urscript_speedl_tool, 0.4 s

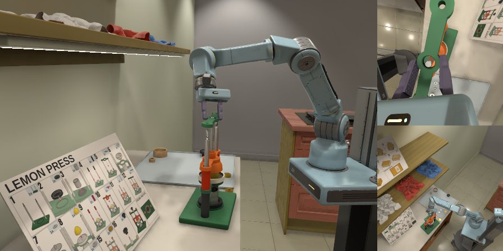R 58 172 916, 3 88 -47, -98 -7 -19, 38. Base. Camera 495, 0 22 98, 100 -1 0

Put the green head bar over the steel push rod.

speedl(in_tool([-0.012, -0.003, 0.021, 0.00, 0.00, 0.00]), a=5)
rq_move(148)
set_base([0.000, 0.000, 0.000])
